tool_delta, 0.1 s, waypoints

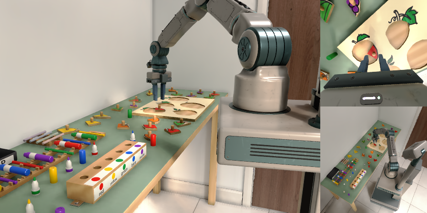R -4 298 1393, -1 100 0, 80 0 60, 30. Base. Camera 369, 0 24 97, 100 -1 0

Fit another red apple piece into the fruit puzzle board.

R500500455500500500500 B500500500
